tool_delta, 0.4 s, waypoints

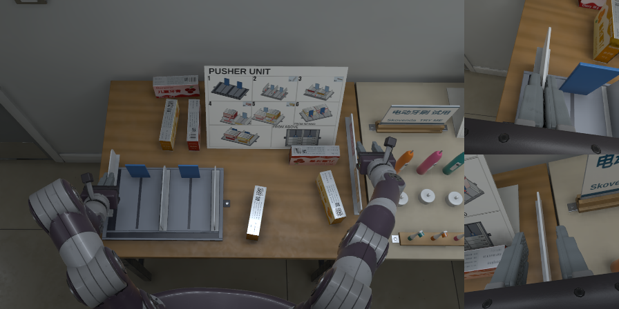R 406 1297 559, -2 62 78, 100 2 1, 36. L -364 1316 465, 1 61 79, 100 1 -2, 6. Base. Camera 2254, 0 92 38, 100 0 0

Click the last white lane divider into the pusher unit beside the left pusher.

R499500502500500500500 L454497500500500499494
